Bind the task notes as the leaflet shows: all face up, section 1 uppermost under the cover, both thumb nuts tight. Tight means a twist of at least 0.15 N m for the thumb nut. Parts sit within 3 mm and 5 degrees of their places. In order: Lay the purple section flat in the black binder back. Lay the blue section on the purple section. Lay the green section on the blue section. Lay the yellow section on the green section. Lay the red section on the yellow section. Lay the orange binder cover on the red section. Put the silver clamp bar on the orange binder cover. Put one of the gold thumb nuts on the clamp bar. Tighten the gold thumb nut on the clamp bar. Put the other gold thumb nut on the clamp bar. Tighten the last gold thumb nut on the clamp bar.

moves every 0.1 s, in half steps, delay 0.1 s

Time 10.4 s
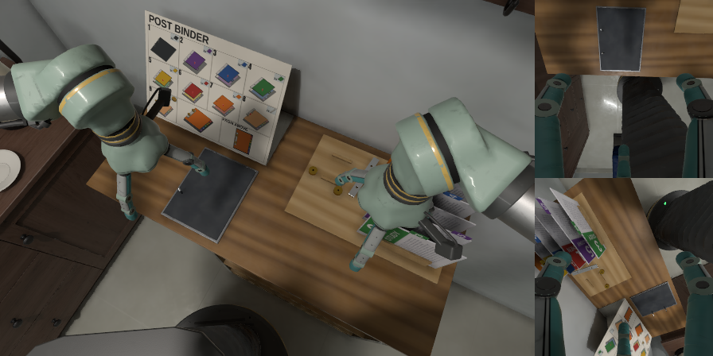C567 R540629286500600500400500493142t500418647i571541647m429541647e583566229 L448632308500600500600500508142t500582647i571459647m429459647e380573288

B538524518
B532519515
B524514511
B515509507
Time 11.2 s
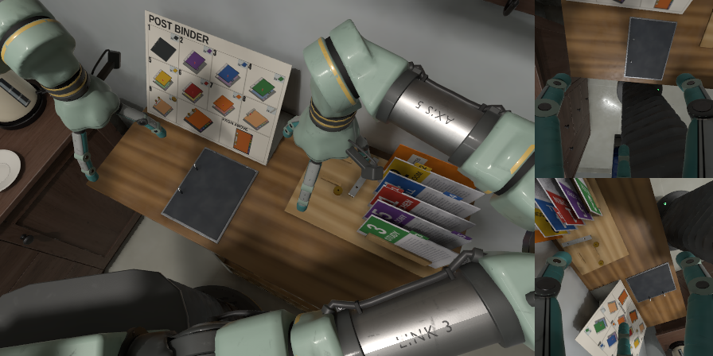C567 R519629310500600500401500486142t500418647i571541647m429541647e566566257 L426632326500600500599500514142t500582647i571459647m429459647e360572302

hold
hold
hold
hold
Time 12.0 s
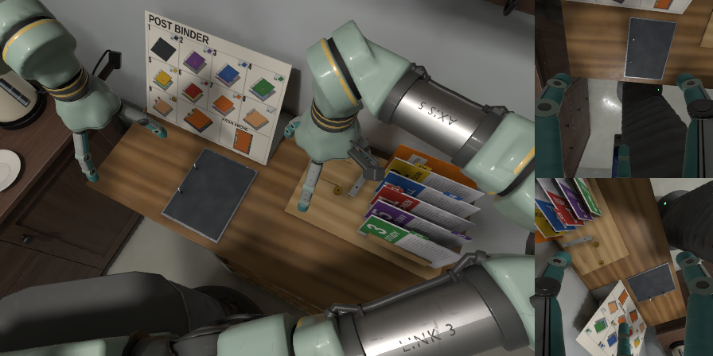C567 R520629310500600500401500486142t500418647i571541647m429541647e566566257 L426632326500600500599500514142t500582647i571459647m429459647e360573302

hold
hold
R517508496498498502500t500508500i493496500m507496500 L487504507501496494500
R537518492494496503500t500512500i490494500m510494500 L480512516499494488500
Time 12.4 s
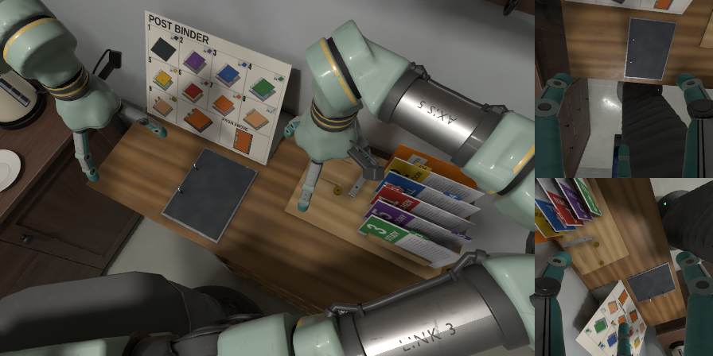C567 R519629310500600500401500486142t500419647i570541647m430541647e566566257 L426632327500600500599500514142t500582647i571459647m429459647e360573302

R555526490491494505500t500511500i490495500m510495500 L471518525500490482500
R561528490491494505500t500508499i491495499m509495499 L469520531498490480500
R564528488491494505500t500506500i491495500m509495500 L466520533500490478500
R564530486493496505500t500505500i491494500m509494500 L466520533500490480500
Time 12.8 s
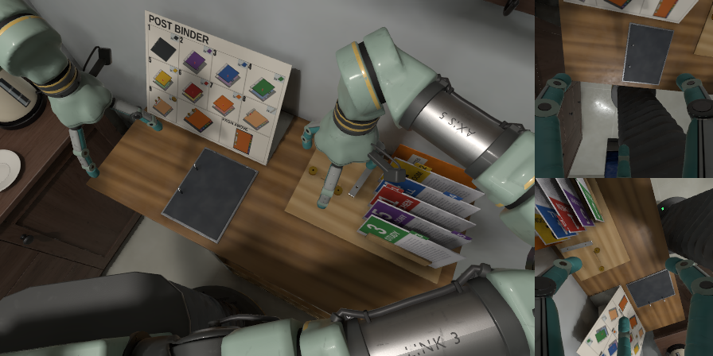C567 R526633310497600496401497484120t500432647i559534647m441534647e569571254 L423635330508600500598493518142t500582647i571459647m429459647e354577302

R562530486495496506500t500506500i490494500m510494500 L466522533500488480500
R562530484t500507500i490494500m510494500 L468522533498488480500
R562528482498498504500t500508500i490494500m510494500 L469522531498488478500
R562528480500498504500t500508500i490494500m510494500e508506463 L467522531498490478500
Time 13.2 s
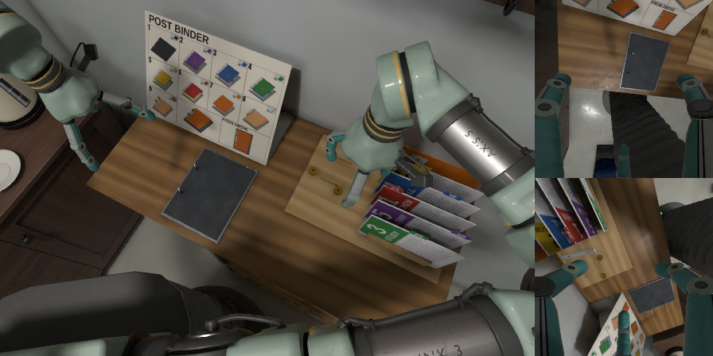C567 R538638308494600493402492482093t500441647i545526647m455526647e572580249 L418639336520598500595481525142t500582647i571459647m429459647e346584301

R563528478502500504500t500508500i490494500m510494500e502482460 L466520533500490478500
R563528476t500508500i489494500m511494500 L466522533500490480500
R563530476504502502500t500508500i489494500m511494500 L466522533500488480500
R563530476506504503500t500511500i489494500m511494500 L467522531500488480500
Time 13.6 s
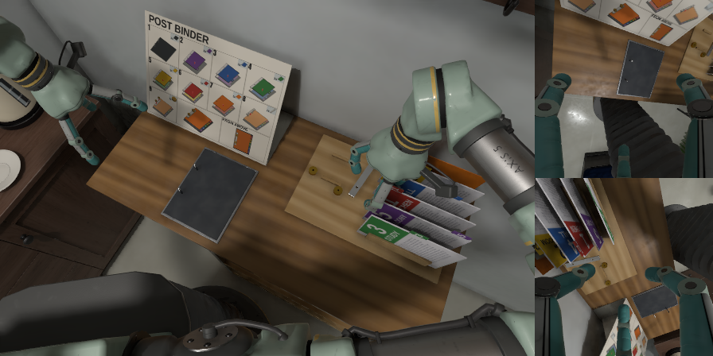C567 R547643306491599493402490481068t500451647i533519647m467519647e573579243 L414642342531595501590470530142t500582647i571459647m429459647e339591299

R563530476508506503500t500512500i489494500m511494500 L469522531500488480500
R563528476508506503500t500512500i489494500m511494500 L468522533500490478500
R561528478508506503500t500512500i490494500m510494500 L468522533500490478500
R561528478508506503500t500513500i495497500m505497500 L467522531498490478500
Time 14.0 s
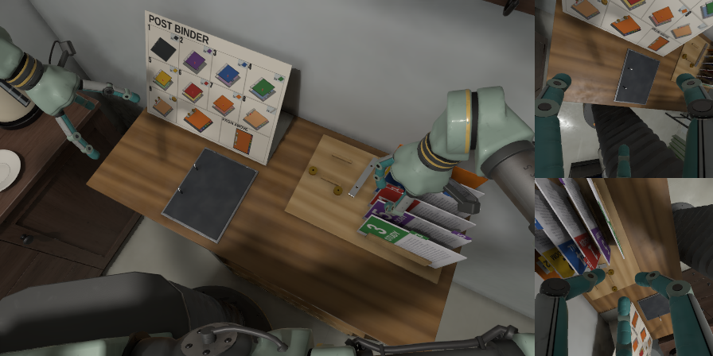C567 R556648303489599497402489483042t500463647i522513647m478513647e573575236 L410645346540592503585461535142t500582647i571459647m429459647e334598297

R561528478508506501500t500513500i496498500m504498500 L467522531498488480500
R561528478508508501500t500507500i498499499m502499499 L467522531498488480500
R560530480506508501500t500505497i490494495m510494495 L469522531500488480500
R560530480506508501500t500504500i499499500m501499500 L468522533500488480500
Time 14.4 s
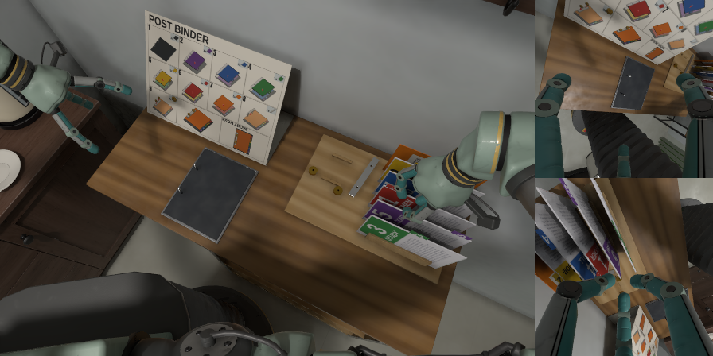C567 R567653300488599502402488487022t500478647i515509647m485509647e573574232 L405650353551586505577451541142t500582647i571459647m429459647e331604294

R560530482506508501500t500505499i495497498m505497498 L468520533500488478500
R560530482t500509497i491495495m509495495 L466522533500490478500
R560530482504506500500t500501500i503502501m497502501 L467522531500490478500
R560530484502506500500t500498502 L467524531500490480500
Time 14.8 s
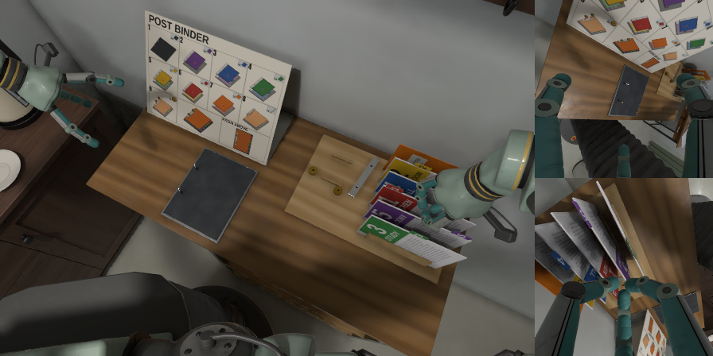C567 R577658298487599505401487490004t500486644i507504643m493504643e573575230 L400653358560579508569443545142t500582647i571459647m429459647e329610292

R560530484502508500500 L469522531498488480500
R558528484502508500500 L471520529498488480500
R542520486 L478514520
L487508511
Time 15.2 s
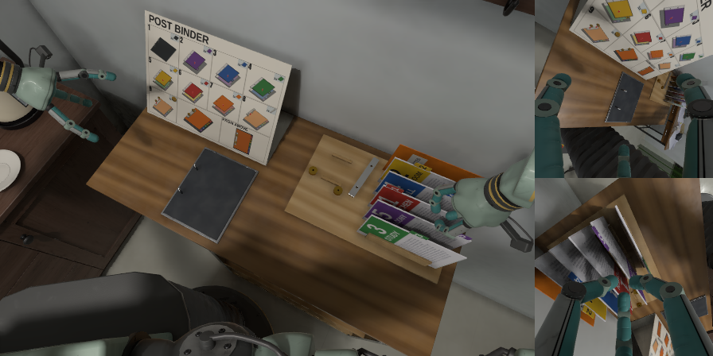C567 R587663296486599506401487494018t500482647i514508646m486509646e573577230 L396657363568572511559436550142t500582647i571459647m429459647e328616291

hold
R500498496
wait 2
R498498498
hold
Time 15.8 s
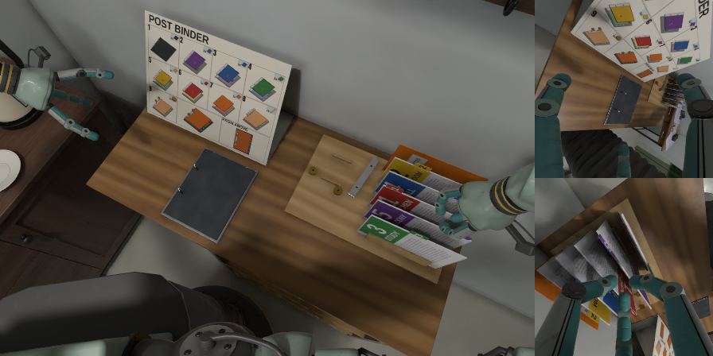C567 R589665296487599507401487495018t500482647i515509646m485509646e574578231 L395658364570571512557435550142t500582647i571459647m429459647e329618291

R496496496 L499494494
hold
hold
hold
hold
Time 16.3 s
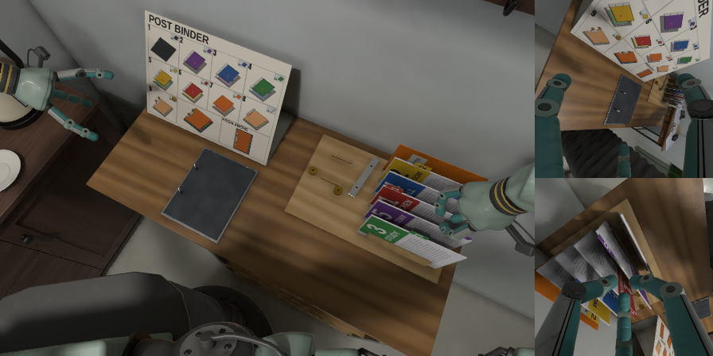C567 R588664296487599507401487495018t500482647i515509646m485509646e574578230 L395657364569571512557435550142t500582647i571459647m429459647e328617291

hold
R498520500
R500544500
R500566500
R500570498502498498500
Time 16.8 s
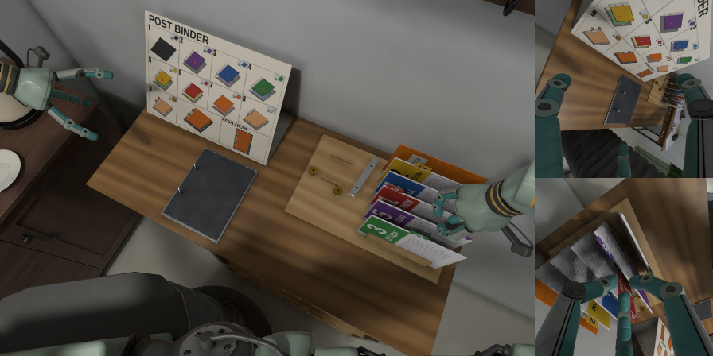C567 R588668296487599507401487495018t500482647i515509646m485509646e574579231 L395657364570571512557435550142t500582647i571459647m429459647e328617291

R497558494
R493540489
R493520489
hold
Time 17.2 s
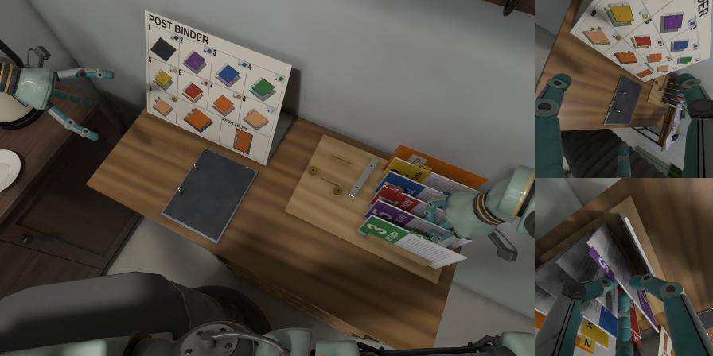C567 R588678295487599507401487494018t500482647i515509646m485509646e575583234 L395657364569571512557435550142t500582647i571459647m429459647e328617291

hold
Ri502501501
hold
Ri503501501
Ri492495499
Ri487492492
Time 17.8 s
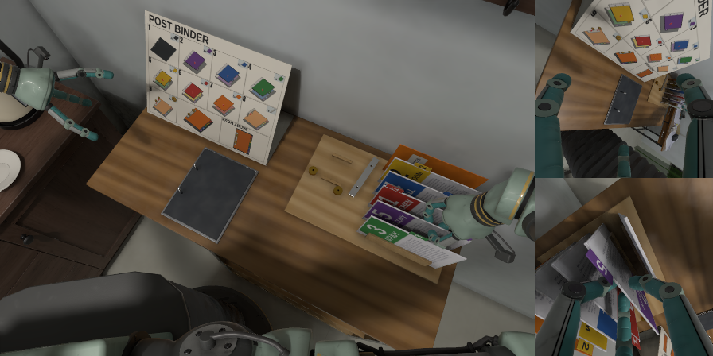C567 R588678295487599507401487494017t500482647i513508646m485509646e575583234 L395657364570571512557435550142t500582647i571459647m429459647e328617291

hold
hold
Ri495497497m502501500
Rt500501499
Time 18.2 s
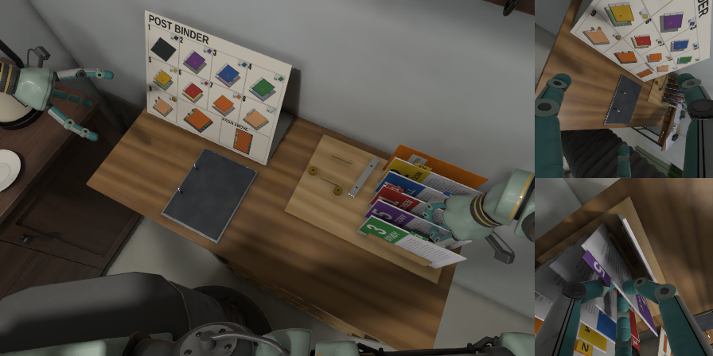C567 R588679295487599507401487494012t500482647i505503642m484508646e575583234 L395657364570571512557435550142t500582647i571459647m429459647e328617291

hold
Ri496498497
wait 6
Ri488493491
hold
hold
hold
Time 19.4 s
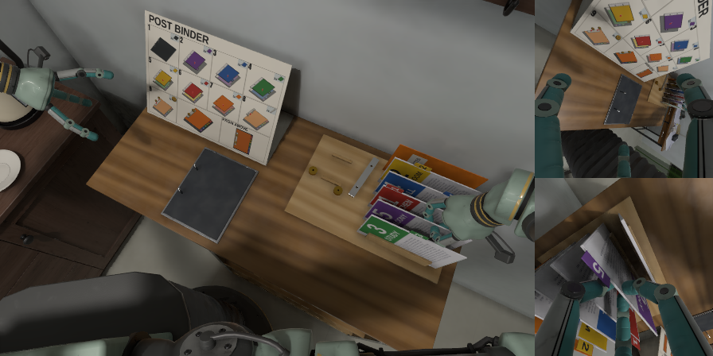C567 R588679295487599507401488494012t500481647i504502641m484507647e575583234 L395657364570571512557435550142t500582647i571459647m429459647e328617291

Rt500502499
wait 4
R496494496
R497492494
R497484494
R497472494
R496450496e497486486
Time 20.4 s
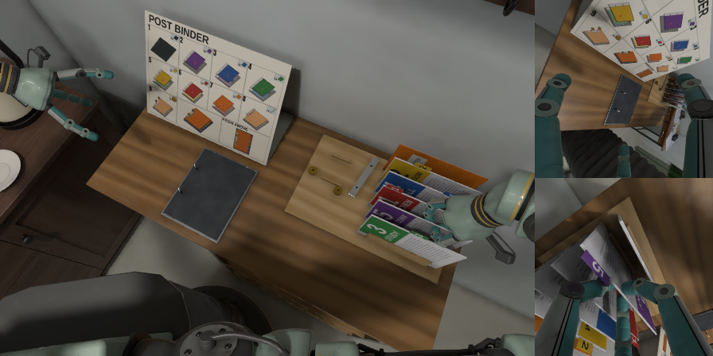C567 R588678295487599507401488494012t500481647i504502641m484508647e575582233 L395657364570571512557435550142t500582647i571459647m429459647e328617291

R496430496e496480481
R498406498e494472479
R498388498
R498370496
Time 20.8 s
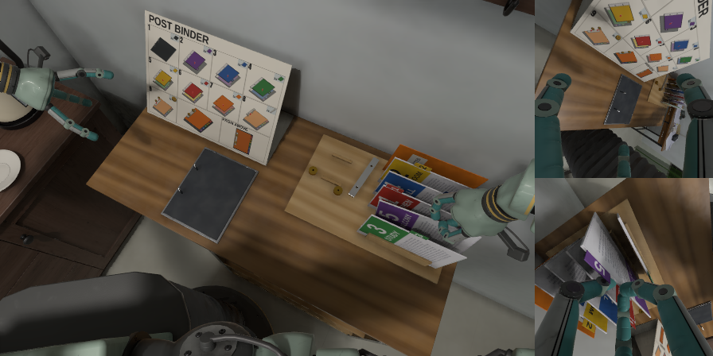C567 R588667294487599507401488494011t500481647i502501640m484509647e574579230 L395657364569571512557435550142t500582647i571459647m429459647e328617291

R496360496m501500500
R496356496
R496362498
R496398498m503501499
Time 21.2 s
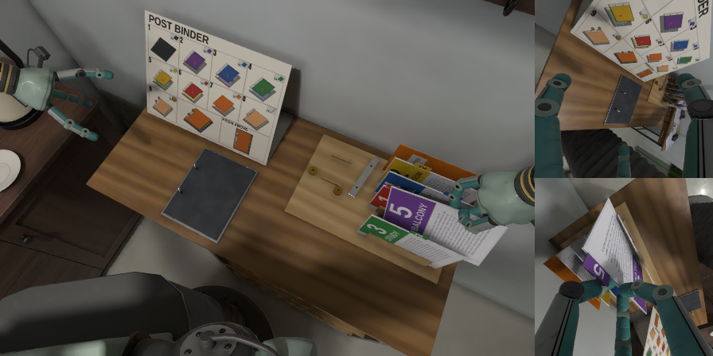C567 R588649294488599507401488494010t500481647i501501639m483508647e571570226 L395657364570571512557435550142t500582647i571459647m429459647e328617291

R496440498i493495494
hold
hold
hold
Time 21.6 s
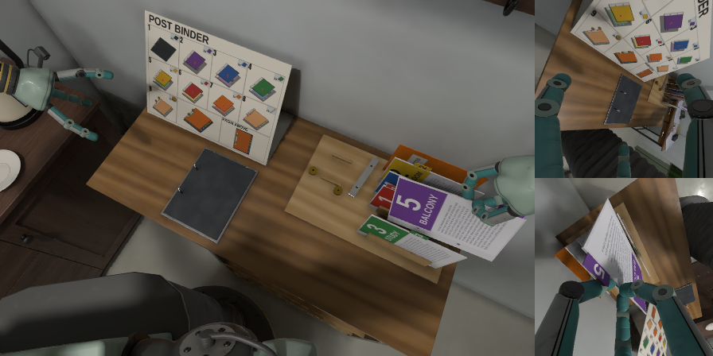C567 R588636294487599507401488494010t500481647i501501639m483508647e569565225 L395657364570571512557435550142t500582647i571459647m429459647e328617291

R498496498
R492494497500502502500
R461486492499510514500e502506496
R425480488495518526500
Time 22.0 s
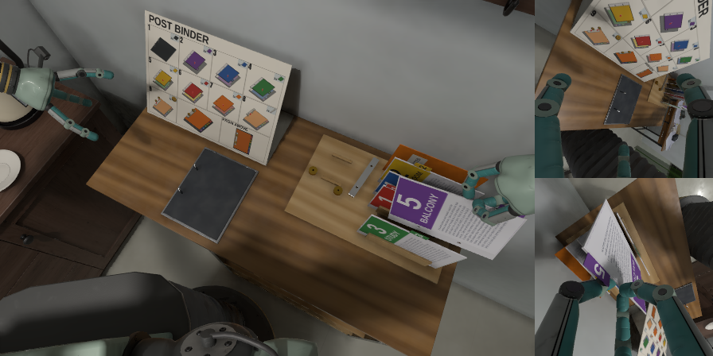C567 R587636294487599507401487494010t500481647i501501639m483508647e569565225 L395657364569571512557435550142t500582647i571459647m429459647e328617291

R399482484494522536500
R389490483492524539500
R391504485492524543500
R393516487492524543500
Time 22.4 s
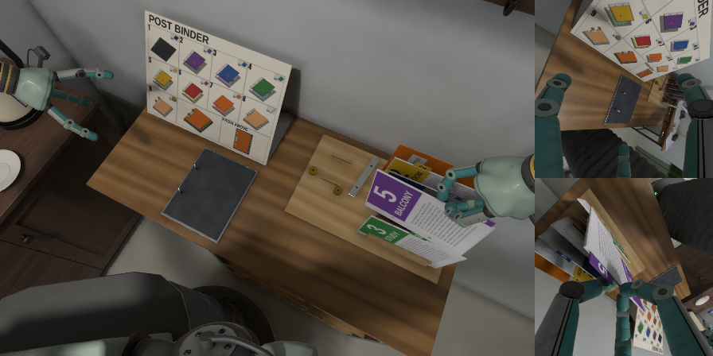C567 R572634292470595507405470506011t500481647i502501640m483508647e569565222 L395657364570571512557435550142t500582647i571459647m429459647e328617291

R399528490489524545500
R400538492489524545500
R402548494487524545500
R404556496488524543500e516550504
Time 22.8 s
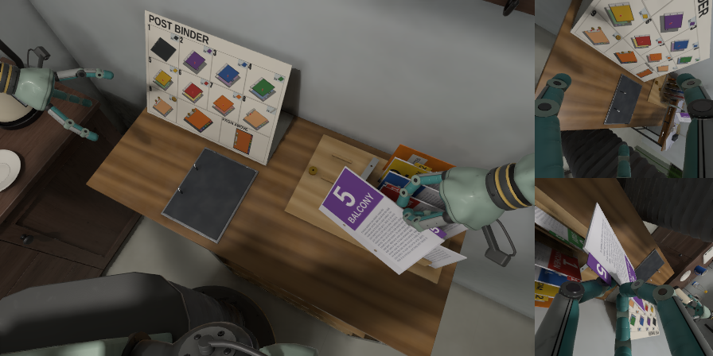C567 R556639291449586506416449520010t500481647i502501639m483507647e571569220 L395657364570571512557435550142t500582647i571459647m429459647e328617291

R406564498488526543500
R405570500488526543500
R405574502488526543500
R405578504488526541500
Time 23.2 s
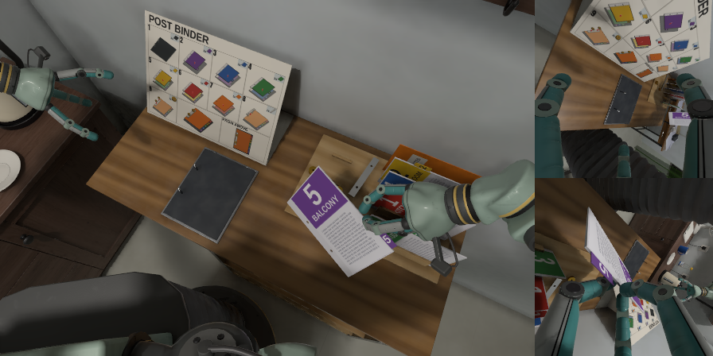C567 R541649291432572509434434535011t500481647i502501640m483507647e573576221 L395657364570571512557435550142t500582647i571459647m429459647e328617291

R405580508486526541500
R404582510486528539500
R404582514486530539500
R402584516484530537500
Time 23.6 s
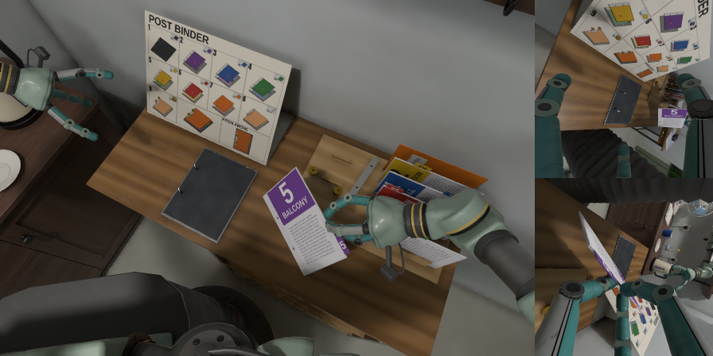C567 R526662293419557514456425549011t500481646i502501640m483507647e575585226 L395657364570571512557435550142t500582647i571459647m429459647e328617291

R399582520484532537500
R395580523482532534500
R392574529483534532500
R390570533483536530500
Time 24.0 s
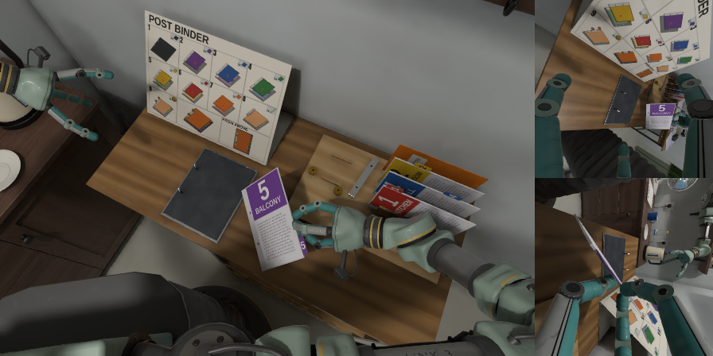C567 R510674296412541524481423561011t500481646i502502640m483507647e576595236 L395657364569571512557435550142t500582647i571459647m429459647e328617291

R388566537481538528500
R383560540481538526500
R379552544479540524500
R376542548480540522500
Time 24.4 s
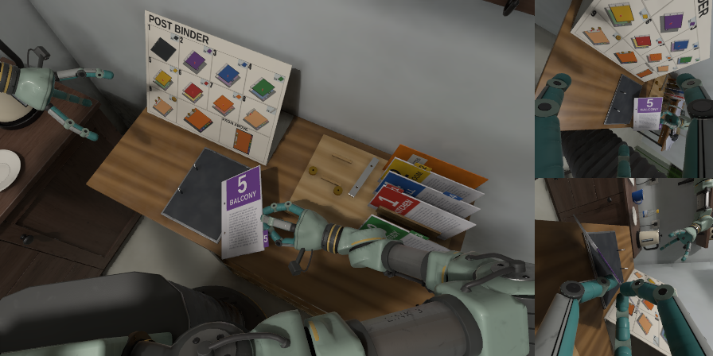C567 R492685303413530538506429570011t500481646i502502640m483507647e573607250 L395657364569571512557435550142t500582647i571459647m429459647e328617291

R376530552478540520500e456596572
R378524554478540518500e451596567
R397528546483532512500
R422534536487522509500
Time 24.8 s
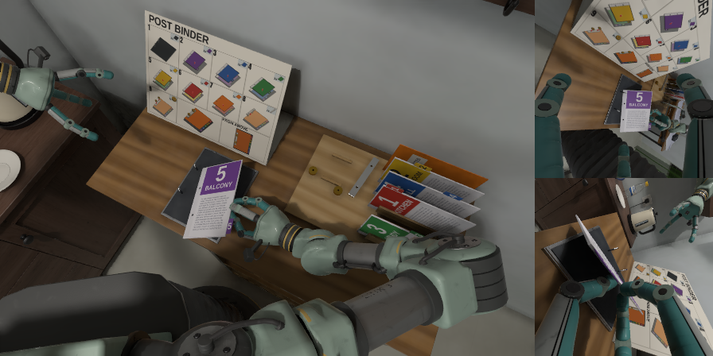C567 R473690312419526553528439574011t500481646i502501640m483508647e567622262 L395657364569571512557435550142t500582647i571459647m429459647e328617291

R455530524
hold
R491506505
hold
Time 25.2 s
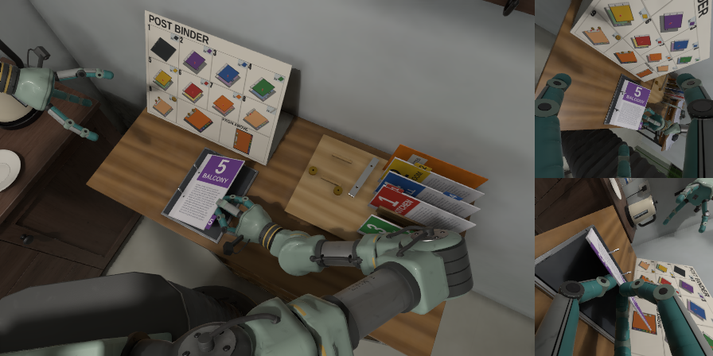C567 R466695315422527557535443574011t500481647i502501639m483507647e562631267 L395657364569571512557435550142t500582647i571459647m429459647e328617291

hold
Ri493496495
Rt500502499i494496496
Rt500501500i498499499m501501500
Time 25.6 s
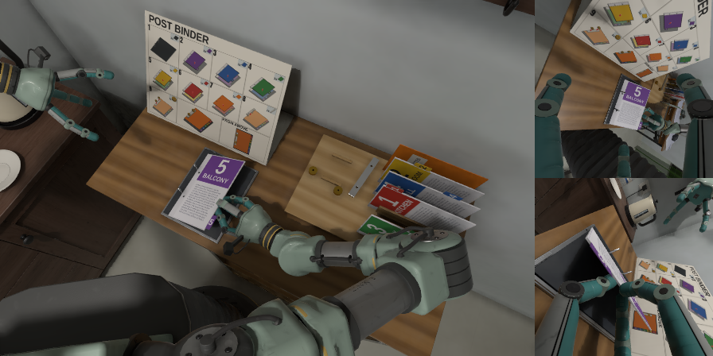C567 R466695315422527557535443574011t500481647i503501639m483507647e561631267 L395657364569571512557435550142t500582647i571459647m429459647e328617291

Ri499500500m501500500
R492504503494500495500
R490510503489502491500
R488514503481502486500i499499501
R486516503480504484500m501500500
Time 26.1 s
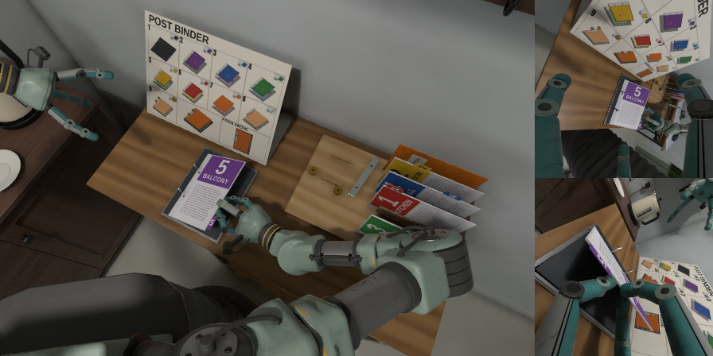C567 R466696315423531557534445576011t500481647i503502638m483507647e562631268 L395657364569571512557435550142t500582647i571459647m429459647e328617291

R483512504483502488500
hold
Rt500501500
Ri499499503
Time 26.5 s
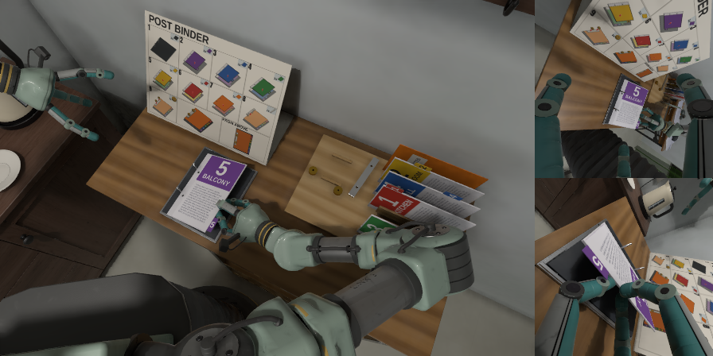C567 R466698314426540554531449580011t500480647i502501637m483506647e561630269 L395657364569571512557435550142t500582647i571459647m429459647e328617291

Ri499499503
Rt500502499
Ri492496496
Ri488494490
Rt500503499
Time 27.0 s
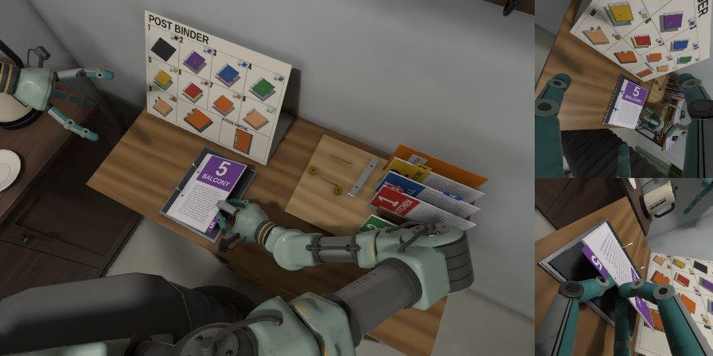C567 R466698314427541554531449580011t500479647i502500638m482506647e561630269 L395657364569571512557435550142t500582647i571459647m429459647e328617291

hold
Rt500504499i489495492
Rm502501499
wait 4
Ri488494490
hold
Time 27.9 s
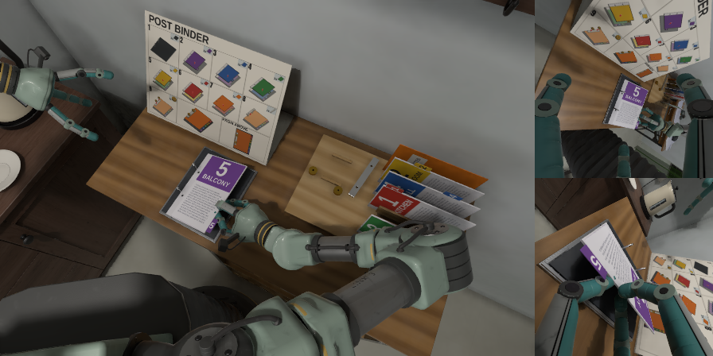C567 R465699314426541554530449581012t500479647i501500636m482505647e561630270 L395657364569571512557435550142t500582647i571459647m429459647e328617291

hold
hold
R492496503
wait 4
R494478503
R494460503
R496446502
R500444502502502502500
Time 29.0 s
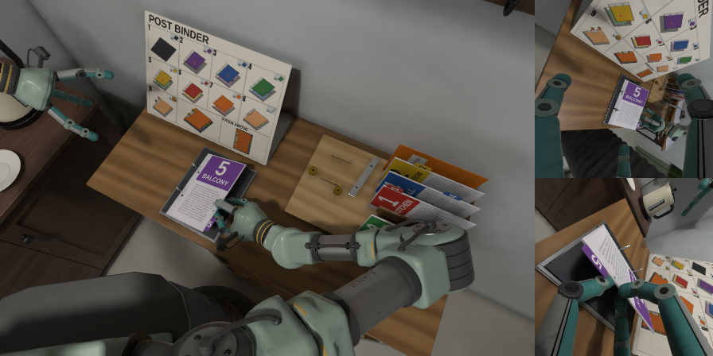C567 R465696315426541554531449580012t500479648i502500637m482505647e561629270 L395657364570571512557435550142t500582647i571459647m429459647e328617291

R502466504507500511500 L498496496
R503494508514500522500m504502499
R503520512517498530500t500503499i489493490
R501532512517496532500
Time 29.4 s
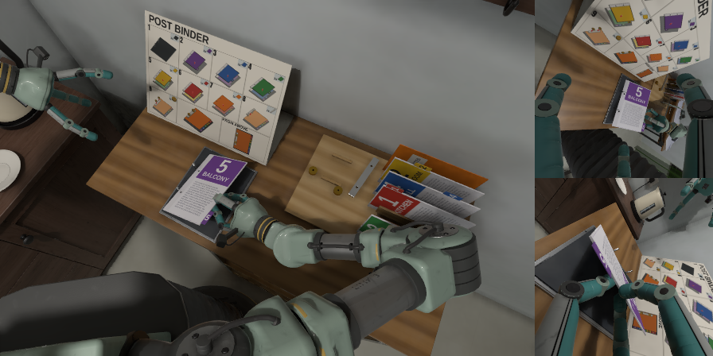C567 R465691316424534556534448578012t500480647i501501637m480505647e563627268 L394657364570571512557435550142t500582647i571459647m429459647e328617291

R497526508512496523500
hold
hold
hold
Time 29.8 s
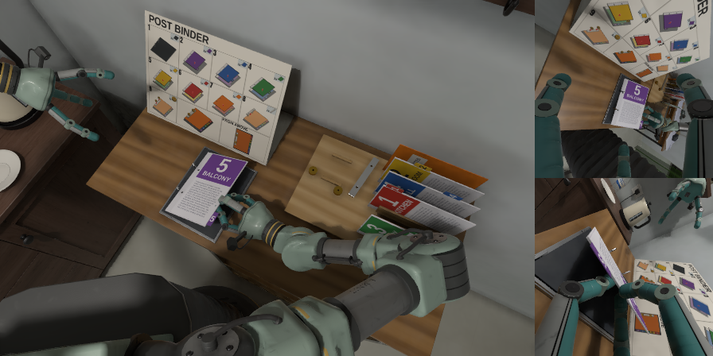C567 R467695317420522556539448576012t500479647i502501636m481505646e561633267 L395657364569571512557435550142t500582647i571459647m429459647e328617291

hold
hold
hold
hold
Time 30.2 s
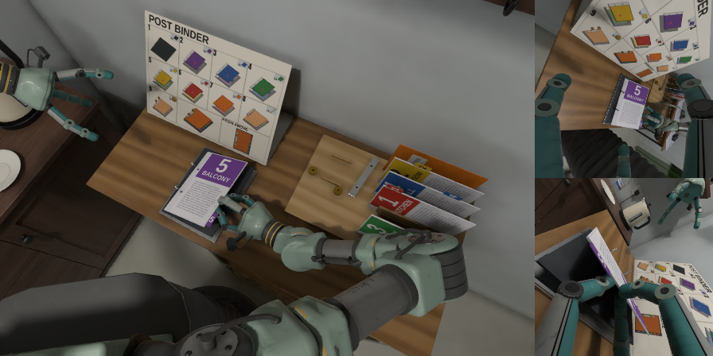C567 R466695317420521556539448576012t500479647i502501636m481505646e561633267 L395657364570571512557435550142t500582647i571459647m429459647e328617291

hold
hold
R491480505
R491466505502502502500
R494458503506500505500
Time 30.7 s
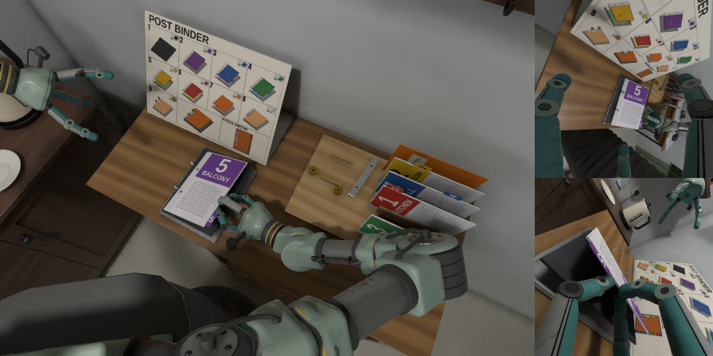C567 R466695317420521556539448576012t500479647i502501636m481505646e561633267 L395657364569571512557435550142t500582647i571459647m429459647e328617291

R494464501509500507500
R496486502515500512500
R498508500520502518500
R496528498524500521500
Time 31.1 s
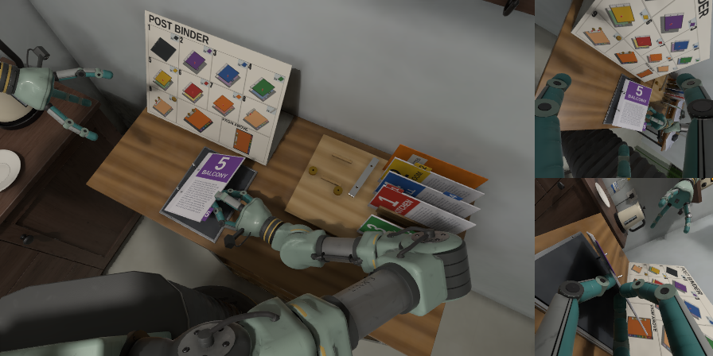C567 R465690318419518556540447575013t500479647i502501638m481504646e562632266 L394657364570571512557435550142t500582647i571459647m429459647e328617291

R494536499524500521500i488493489
R490528501518500516500
R490516503
hold
